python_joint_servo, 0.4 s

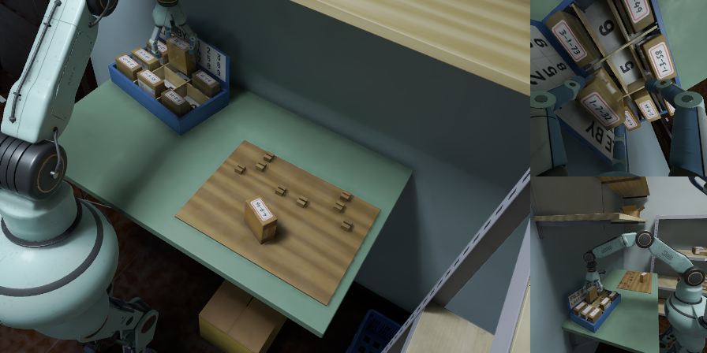R joints -13 43 67 -1 65 -95, 605 143 169, 0 0 -100, -33 94 0, 94, tips 0 -60 146, 44 25 147, -46 28 147. Torso joints 310. Base. Camera -302 -671 1047, 57 28 -78, 53 -85 8
arm.servo_j([-0.233, 0.751, 1.163, -0.023, 1.142, -1.664])
arm.gripper.move(0.094)
arm.move_thumb(0.000, -0.060, 0.146)
arm.move_index(0.044, 0.025, 0.147)
arm.move_middle(-0.046, 0.028, 0.147)
torso.move(0.310)
base.move(0.000, 0.000, 0.000)

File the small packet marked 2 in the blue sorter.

arm.servo_j([-0.229, 0.758, 1.152, -0.023, 1.140, -1.667])
arm.gripper.move(0.090)
arm.move_thumb(0.000, -0.057, 0.147)
arm.move_middle(-0.045, 0.025, 0.147)
